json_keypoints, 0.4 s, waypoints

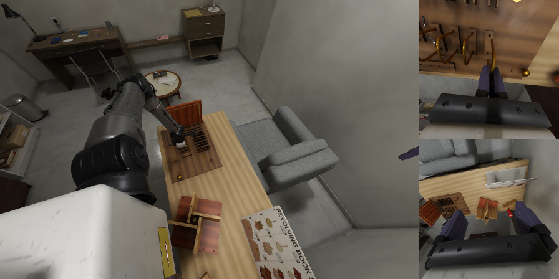R 627 5 741, 0 0 -100, 0 -100 0, 94. L 164 582 155, 0 1 -100, -6 -100 -1, 5. Base. Head 71 58. Camera 182 65 1014, 17 50 -85, 95 -33 0
{"right": {"points": [626.9, 4.5, 860.6, 626.9, 61.6, 740.6, 626.9, -52.4, 740.6]}, "left": {"points": [164.0, 581.5, 274.9, 163.3, 569.6, 154.8, 164.8, 595.0, 155.0]}, "base": [0.0, 0.0, 0.000], "head": [1.239, 1.009]}

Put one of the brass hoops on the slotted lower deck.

{"right": {"points": [627.0, 4.5, 860.7, 627.0, 61.5, 740.7, 627.0, -52.5, 740.7]}, "left": {"points": [187.6, 509.5, 334.7, 182.8, 500.6, 214.8, 192.2, 518.2, 214.7]}, "base": [0.1, 0.0, 0.000]}
